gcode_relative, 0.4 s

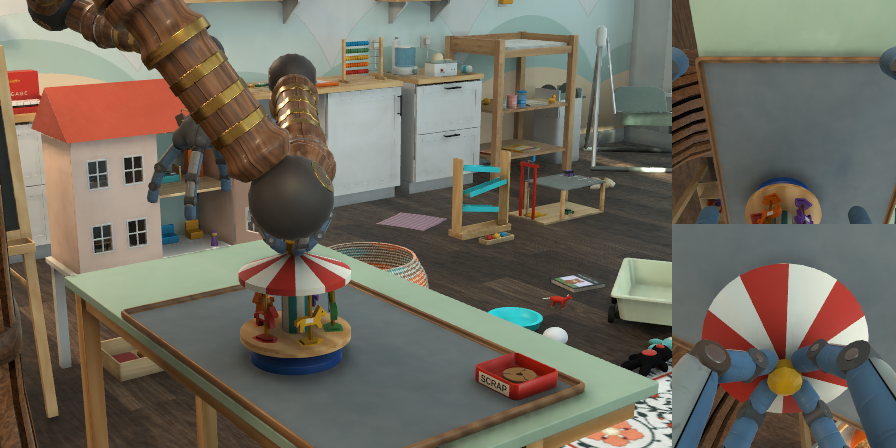R 457 -4 219, -1 -1 -100, -8 -100 1, 25, tips 0 -22 178, 23 0 178, 0 23 178, -22 0 177. L 405 308 234, 0 0 -100, 57 82 0, 195, tips 0 117 175, 117 0 175, 0 -117 175, -117 0 175. Camera -140 -1477 679, 40 88 -26, 91 -42 -1

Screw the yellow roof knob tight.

T1 G91 G1 X1.4 Y0.6 Z0.2 A0.2 B-0.6 C-0.3 S26.6
T1 M100 (thumb) 0.0 -13.1 6.5
T1 M100 (index) 17.0 -4.1 8.2
T1 M100 (middle) 3.1 20.4 10.2
T1 M100 (ring) -17.5 4.6 9.2
